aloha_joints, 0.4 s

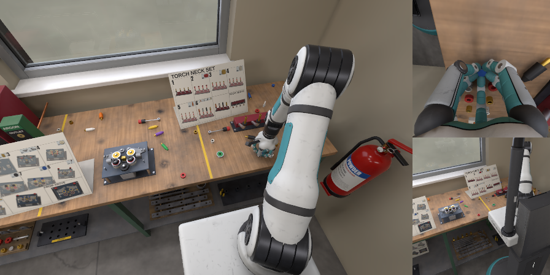R joints 29 42 113 0 25 19, 476 -229 866, 0 0 -100, 66 -75 0, 15, tips 0 -15 147, 16 -5 146, 10 13 147, -9 12 146, -14 -4 147. Torso joints 764. Base. Camera 15 168 1702, 59 -14 -80, -23 -97 0
[0.506, 0.733, 1.968, 0.003, 0.437, 0.337, 0.10, 0.000, -0.015, 0.147, 0.016, -0.005, 0.146, 0.010, 0.013, 0.147, -0.009, 0.012, 0.146, -0.014, -0.004, 0.147, 0.764, 0.000, 0.000, 0.000]

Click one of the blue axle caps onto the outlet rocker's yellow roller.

[0.506, 0.702, 1.978, 0.003, 0.457, 0.337, 0.00, 0.000, -0.007, 0.143, 0.005, -0.001, 0.141, 0.003, 0.004, 0.141, -0.003, 0.004, 0.141, -0.003, -0.001, 0.141, 0.764, 0.000, 0.000, 0.000]
